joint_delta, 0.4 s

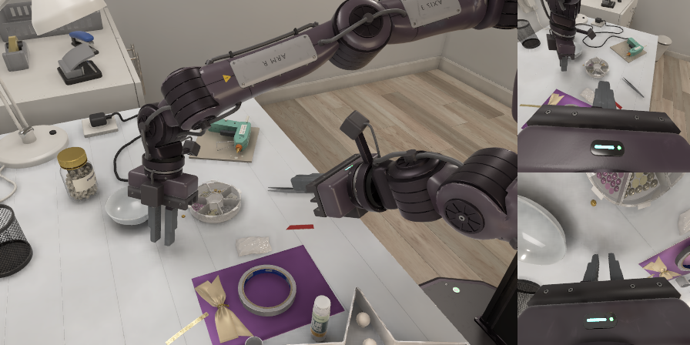R joints 85 7 -134 14 -47 49 74, 736 -240 30, 20 23 -95, -74 67 0, 17. L joints 81 32 -93 103 -22 -6 -98, 521 -134 163, 31 -82 -49, -94 -35 -1, 0. Torso joints 628. Camera 776 309 573, -30 -73 -61, -92 39 -1

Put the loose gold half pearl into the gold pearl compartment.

R534535526579466442559500 L500500500501500500500500
